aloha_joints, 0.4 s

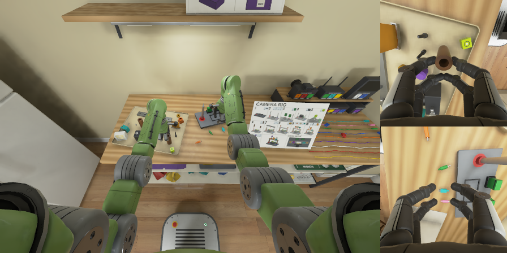R joints 0 44 11 55 130 138 113, 663 -185 992, 2 3 -100, 96 28 3, 28, tips 18 -22 147, 18 22 146, -18 22 147, -18 -22 147. L joints -4 4 68 23 40 -117 44, 572 157 924, 0 -1 -100, -100 0 0, 24, tips 19 20 146, 18 -20 146, -18 -5 142, -18 6 142. Torso joints 783. Base. Head 0 52. Camera 110 0 1623, 61 0 -79, 0 -100 0
[-0.077, 0.077, 1.186, 0.399, 0.694, -2.043, 0.763, 0.19, 0.019, 0.020, 0.146, 0.018, -0.020, 0.146, -0.018, -0.005, 0.142, -0.018, 0.006, 0.142, -0.008, 0.761, 0.190, 0.953, 2.264, 2.403, 1.965, 0.22, 0.018, -0.022, 0.147, 0.018, 0.022, 0.146, -0.018, 0.022, 0.147, -0.018, -0.022, 0.147, 0.783, 0.000, 0.000, 0.000, 0.001, 0.909]

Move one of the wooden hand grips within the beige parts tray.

[-0.074, 0.083, 1.169, 0.399, 0.687, -2.027, 0.751, 0.07, 0.019, 0.011, 0.143, 0.018, -0.007, 0.142, -0.018, 0.000, 0.140, -0.018, 0.001, 0.140, -0.008, 0.764, 0.188, 0.951, 2.266, 2.400, 1.968, 0.24, 0.018, -0.024, 0.147, 0.018, 0.024, 0.146, -0.018, 0.024, 0.147, -0.018, -0.024, 0.147, 0.783, 0.000, 0.000, 0.000, 0.001, 0.909]
